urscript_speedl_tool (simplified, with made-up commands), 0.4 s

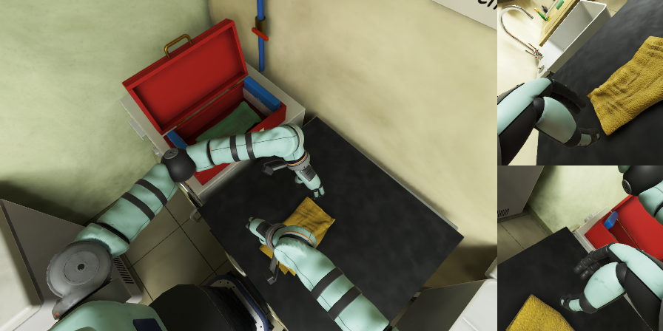R -16 728 134, 1 100 0, -71 0 71, 37, tips 13 15 105, 18 64 105, 3 64 106. L 124 727 263, 1 100 -1, -77 1 64, 36, tips 13 -15 104, 17 -64 105, 3 -64 105. Base. Camera 1693, -6 90 43, 100 7 0

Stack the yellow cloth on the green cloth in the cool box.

right: speedl(in_tool([0.000, -0.010, 0.056, 0.10, 0.01, 0.02]), a=5)
right: rq_move(139)
right: set_thumb([0.000, 0.000, 0.000])
right: set_index([0.000, 0.000, 0.000])
right: set_middle([0.000, 0.000, 0.000])
left: speedl(in_tool([0.000, -0.007, 0.058, 0.10, -0.01, 0.08]), a=5)
left: rq_move(140)
left: set_thumb([0.000, 0.000, 0.000])
left: set_index([0.000, 0.000, 0.000])
left: set_middle([0.000, 0.000, 0.000])
set_base([0.000, 0.000, 0.000])
